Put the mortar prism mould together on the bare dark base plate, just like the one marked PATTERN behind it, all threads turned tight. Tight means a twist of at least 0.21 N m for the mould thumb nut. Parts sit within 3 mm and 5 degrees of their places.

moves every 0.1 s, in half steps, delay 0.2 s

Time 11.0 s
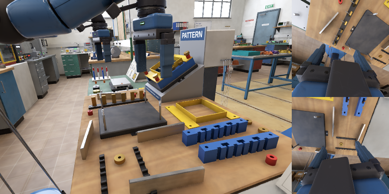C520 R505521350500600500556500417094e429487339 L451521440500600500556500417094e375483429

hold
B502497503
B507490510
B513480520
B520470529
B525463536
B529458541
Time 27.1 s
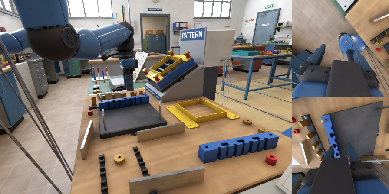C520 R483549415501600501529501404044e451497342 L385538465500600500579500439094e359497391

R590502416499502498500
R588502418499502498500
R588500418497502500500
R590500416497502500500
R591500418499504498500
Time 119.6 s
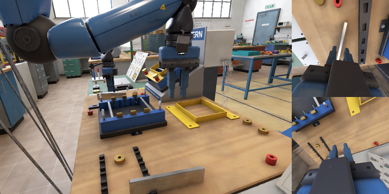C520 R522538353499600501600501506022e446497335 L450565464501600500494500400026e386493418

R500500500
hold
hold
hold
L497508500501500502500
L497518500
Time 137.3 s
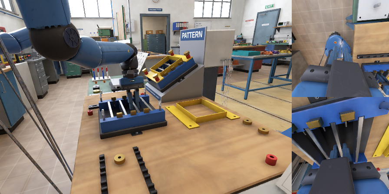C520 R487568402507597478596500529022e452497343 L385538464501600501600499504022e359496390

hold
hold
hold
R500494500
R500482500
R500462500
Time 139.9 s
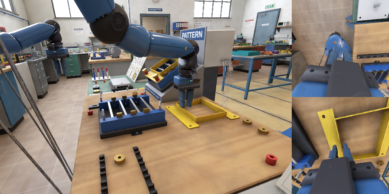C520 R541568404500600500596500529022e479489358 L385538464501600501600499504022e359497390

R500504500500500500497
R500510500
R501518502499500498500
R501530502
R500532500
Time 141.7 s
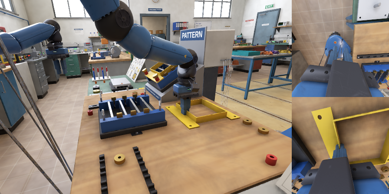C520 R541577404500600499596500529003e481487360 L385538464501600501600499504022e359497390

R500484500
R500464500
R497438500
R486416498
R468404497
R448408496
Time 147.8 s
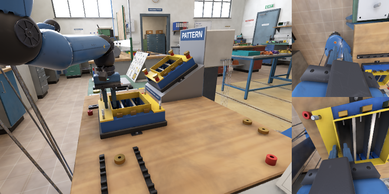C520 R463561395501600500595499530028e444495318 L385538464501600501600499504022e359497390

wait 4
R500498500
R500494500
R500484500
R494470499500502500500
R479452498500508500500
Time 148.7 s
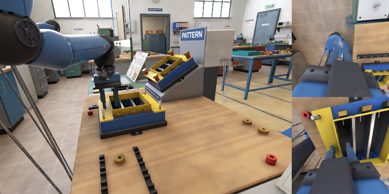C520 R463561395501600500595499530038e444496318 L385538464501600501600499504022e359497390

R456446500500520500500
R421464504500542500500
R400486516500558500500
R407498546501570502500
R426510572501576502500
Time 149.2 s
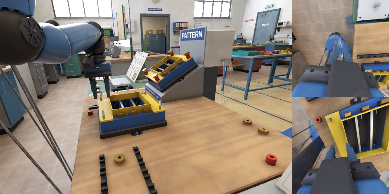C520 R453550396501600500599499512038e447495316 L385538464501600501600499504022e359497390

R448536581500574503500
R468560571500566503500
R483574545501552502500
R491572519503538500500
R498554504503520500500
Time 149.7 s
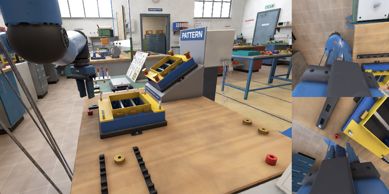C520 R435557412501600499586499449038e449497334 L385538465501600501600499504022e359497390

R500532500501508502500
R500514500
hold
hold
hold
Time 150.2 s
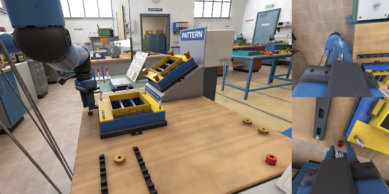C520 R434570414500600500575500433038e448497337 L385538464501600501600499504022e359497390

R500516500
R500530500
R500532500
R501528502
R500518500
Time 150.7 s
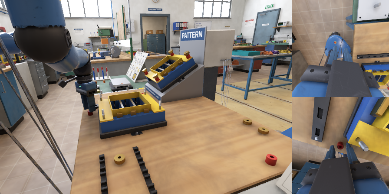C520 R434573415500600500575500434038e448497338 L385538464501600501600499504022e359497390

hold
hold
R500498500
R500498500500500500462
hold
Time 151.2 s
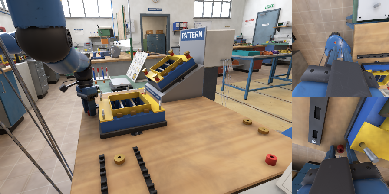C520 R434577415500600500575500434038e448497339 L385538465501600501600499504022e359497390

hold
R500500500
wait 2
R500498500
R500492500
R500480500
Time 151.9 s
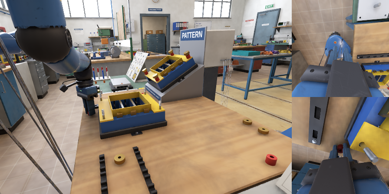C520 R434577415500600500575500434020e448497339 L385538464501600501600499504022e359497390

R500464500
R502446499
R504424499
R510406500500502500500
R524404499
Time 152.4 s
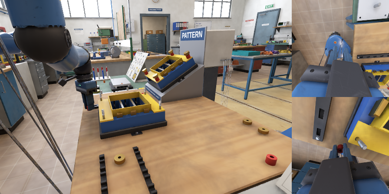C520 R434569415500600500575500434019e448497337 L385538465501600501600499504022e359497390

R542416499
R556454501
R561492502500502500500
R544512502
R518518501
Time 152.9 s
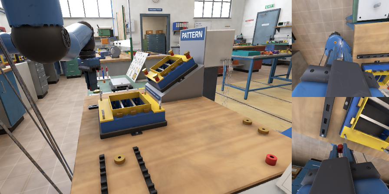C520 R443547415500600500574500433019e448497335 L385538464501600501600499504022e359497390

R503510500499500498500
R500502500
hold
hold
hold
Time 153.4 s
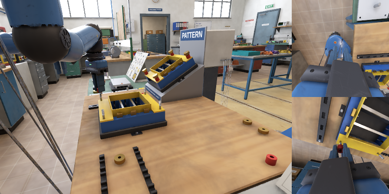C520 R449550415500600500574500432019e448497336 L385538464501600501600499504022e359497390

R499502498
R499506498
R500508500
R500510500
R500510500
R502510499
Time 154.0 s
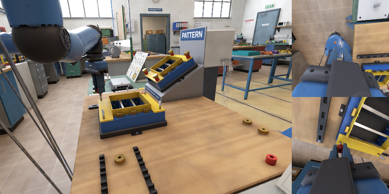C520 R449551415500600500574500432019e448497335 L385538464501600501600499504022e359497390

R502510499
R500510500
R499510498
R500510500
R500512500
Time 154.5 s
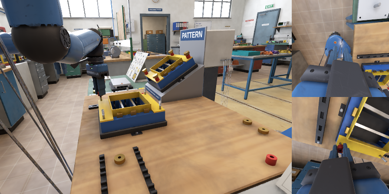C520 R449554415500600500574500432019e448497335 L385538464501600501600499504022e359497390

R500510500
R500510500
R500510500
R500510500
R500510500
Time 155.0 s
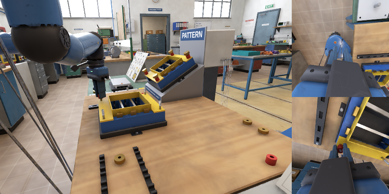C520 R449558415500600500574500432019e448497335 L385538464501600501600499504022e359497390

R500510500
R500510500
hold
hold
R500502500500500500518
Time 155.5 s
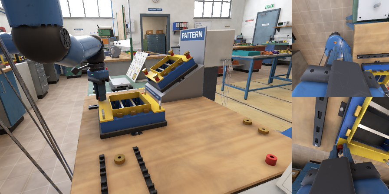C520 R449560415500600500574500432019e448497335 L385538464501600501600499504022e359497390

hold
hold
hold
hold
hold
hold
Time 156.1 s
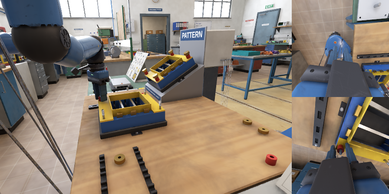C520 R449561415500600500574500432037e448497335 L385538464501600501600499504022e359497390

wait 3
R500496500
R500484500
R500468500
R502440496500502497500
R511418492500504497500
R537418475499508498500
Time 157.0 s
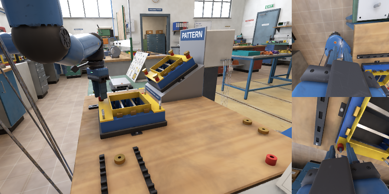C520 R449557415500600500574500432037e448497335 L385538465501600501600499504022e359497390

R564430458499512498500
R584460443499516496500
R597488433498518494500
R602498430498518494500
R603500431498520494500
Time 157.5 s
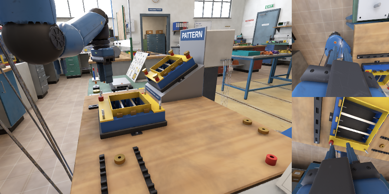C520 R462538407502600500567499426037e447497330 L385538465501600501600499504022e359497390

R603500431500522493500
R603502431498522491500
R603500431498524491500
R603500431498524491500
R605500430500524490500
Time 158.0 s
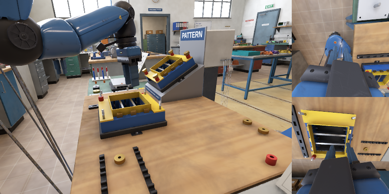C520 R490538388507600499551496414037e441496325 L385538464501600501600499504022e359497390

R605500430500524490500
R603500431500526490500
R603500431501526492500
R605500430501524492500
R605500430500524490500
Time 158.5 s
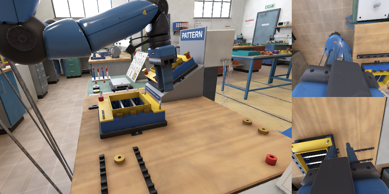C520 R518538370514599498529494405037e443497332 L385538464501600501600499504022e359497390

R603500431501524492500
R604500428501524492500
R604502428501522492500
R603508431501522492500
R600524434502520493500
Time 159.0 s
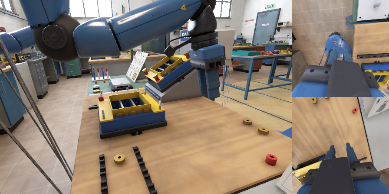C520 R547538352520598497507495400037e459497338 L385538464501600501600499504022e359497390

R593542437502518493500
R580566446502518493500
R562586457502516493500
R541594472502514493500
R523590483501512494500
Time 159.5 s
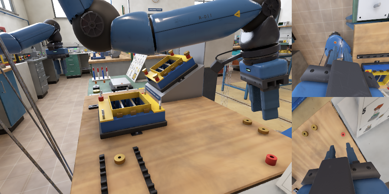C520 R573548335524597495488498401037e479492336 L385538464501600501600499504022e359497390

R510568493
R500542497500502497500
R499518498
hold
R500500500
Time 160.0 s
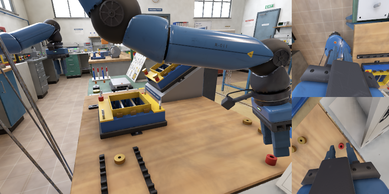C520 R579568331527596495480500402037e487489335 L385538464501600501600499504022e359497390

hold
R500502500
R502508499
R502516499
R502526499
R499532498498500501500
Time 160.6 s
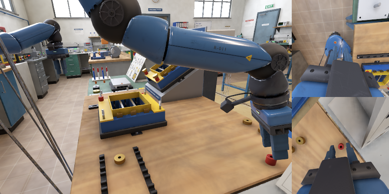C520 R579570331527596495480500402037e487488335 L385538464501600501600499504022e359497390

R499526498
R500516500
R500508500
hold
hold
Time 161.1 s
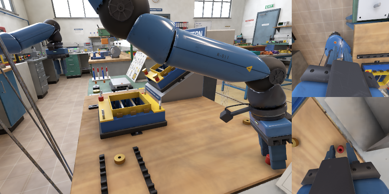C520 R580577331527596494480500402037e491487335 L385538464501600501600499504022e359497390

R500498500500500500462
hold
hold
hold
hold
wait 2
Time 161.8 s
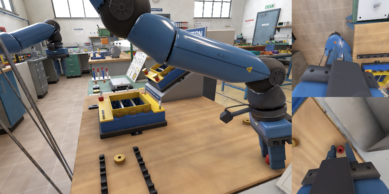C520 R580577331527596494480500402025e492486335 L385538464501600501600499504022e359497390

hold
R500498500
R500490500
R498480501
R492462506500498500500
R482448516500496500500
R459444535500492500500
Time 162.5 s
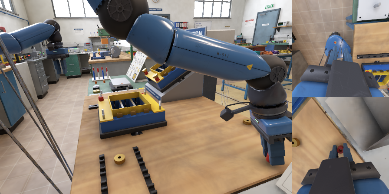C520 R580575331527596494480500402021e490487335 L385538464501600501600499504022e359497390

R434446556500488500500
R421456568501484502500
R416466575501480502500
R414474576501478502500
R413478574501478502500
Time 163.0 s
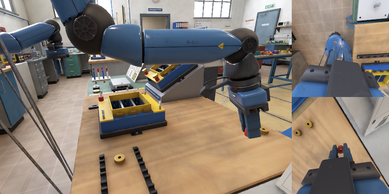C520 R566560342527596497489500401021e471494337 L385538464501600501600499504022e359497390

R413480574501478502500
R413480577500476500500
R413480577500476500500
R411480575501478502500
R411480575501480502500
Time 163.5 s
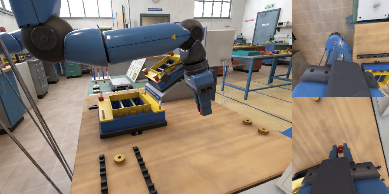C520 R542553362527596502510499401021e450497336 L385538464501600501600499504022e359497390

R416480575500482500500
R424488566500486500500
R438496553503490500500
R461506534
R482514516501498502500
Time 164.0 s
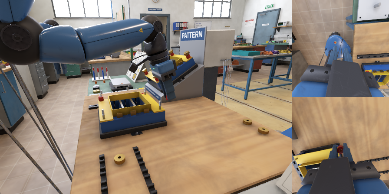C520 R519548382527596506527499404021e440497329 L385538464501600501600499504022e359497390

R494512505
hold
R500500500
hold
hold
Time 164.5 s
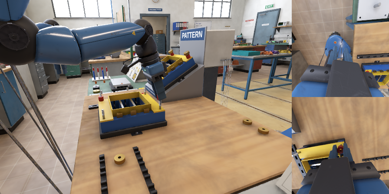C520 R513550386526596508530500404021e439496327 L385538464501600501600499504022e359497390

R500500500
R502502499
R502506499
R500510500
R500510500
R499510498
R499510498
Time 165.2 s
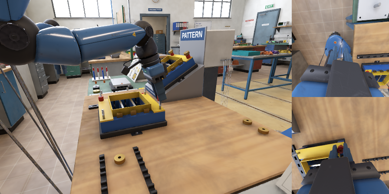C520 R513552386526596508530500404021e439496327 L385538464501600501600499504022e359497390

R500510500
R500510500
R500510500
R500512500
R500510500
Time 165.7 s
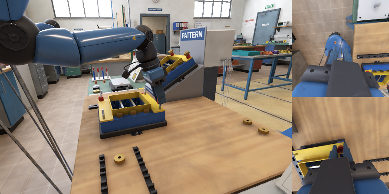C520 R513554386526596508530500404021e439496327 L385538464501600501600499504022e359497390

R500510500
R500510500
R500510500
R500510500
R500510500
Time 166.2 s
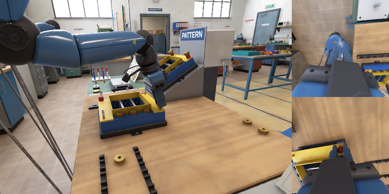C520 R513558386526596508530500404021e439496327 L385538464501600501600499504022e359497390

R500510500
hold
hold
R500500500500500500510
hold
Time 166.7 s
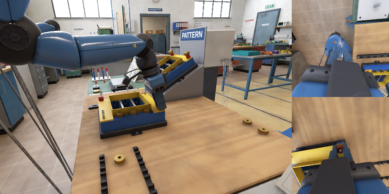C520 R513560386527596508530500404021e440496327 L385538464501600501600499504022e359497390

hold
hold
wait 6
R499496498
R499484498
R500468500
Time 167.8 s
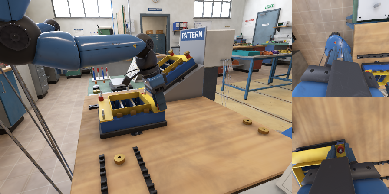C520 R513560386526596508530500404031e440496327 L385538464501600501600499504022e359497390

R512444499500498500500
R529424499498494501500
R562424497495488504500
R591440492493484508500
R608454492490480510500
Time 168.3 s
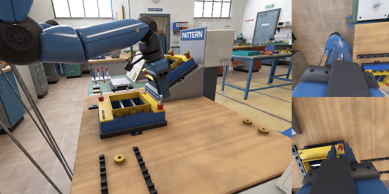C520 R518546386526596508533499406031e441497329 L385538464501600501600499504022e359497390

R616464492490476510500
R616470492491476512500
R614474490491474512500
R614474490493474510500
R614474490493474510500
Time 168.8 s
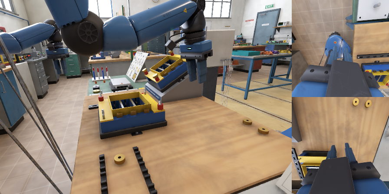C520 R549535384515599505552496415031e467495345 L385538465501600501600499504022e359497390

R614474490493474510500
R614474490494478509500
R606476492496482508500
R592478494499486506500
R566484496500490503500
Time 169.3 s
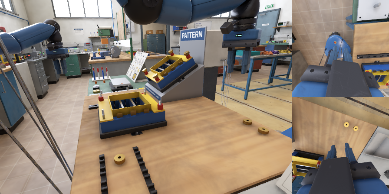C520 R581528382503600501571498430031e500479354 L385538464501600501600499504022e359497390

R539490496
R516496498499498498500
hold
hold
hold
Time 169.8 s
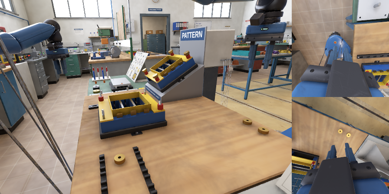C520 R593525381500600500576500435031e517462357 L385538464501600501600499504022e359497390

R501500502
hold
R500502500 L500502500
R499510498e499512498 L500510500e501512502
R497522500e499526498 L500522500e501524502
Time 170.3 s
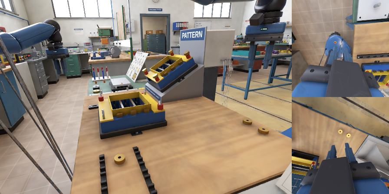C520 R594525381501600500576499435031e517462357 L385538464501600501600499504022e359497390

R498534501e500536500 L500532500e501536502
R501542502e500540500 L500542500e500540500
R500550500e502540499 L500552500e499542498
R500548500e500538500 L500550500e499540498
R500542500e500538500 L499542498e500540500
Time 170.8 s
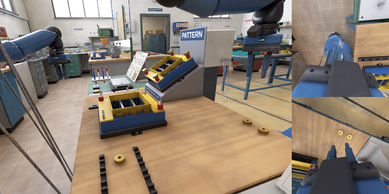C520 R593534381501600500576499435031e517469357 L385547465501600500600499504022e359504390

R500538500e500540500 L497538500e500540500
R500540500e500540500 L498538501e501540502
R500538500e500540500 L500536500e501540502
R500536500e499542498 L500538500e500540500
R500538500e499542498 L500540500e500540500
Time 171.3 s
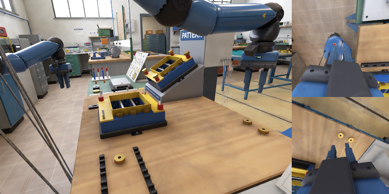C520 R593547381501600500576499435031e517480357 L385559465501600501600499504022e359515390

R499540498e500540500 L500540500e501540502
R500538500e500540500 L500538500e501540502
R500540500e500540500 L500538500e500540500
R500540500e500540500 L500538500e500540500
R500538500e500540500 L500538500e500540500
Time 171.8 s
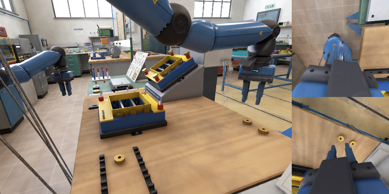C520 R593556381501600500576499435031e517492357 L385569465501600500600499504022e359526390

R500538500e500542500 L499538498e500540500
R500534500e499542498 L499534498e501542502
R499524498e499540498 L500526500e501538504
R499512498e499522498 L500514500e501522504
L500504500
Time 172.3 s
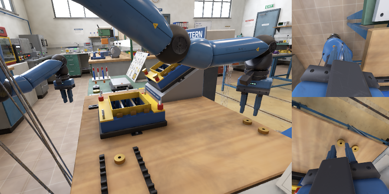C520 R593568381501600500576499435031e517503357 L385581464501600500600499504022e359538390

R500500500
hold
hold
R500500500500500500515
hold
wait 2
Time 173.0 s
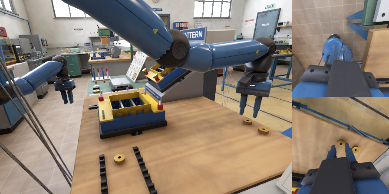C520 R593569381501600500576499435031e517506357 L385582465501600501600499504022e359540390

hold
hold
R500502500
R502508499
R502516499501500502500
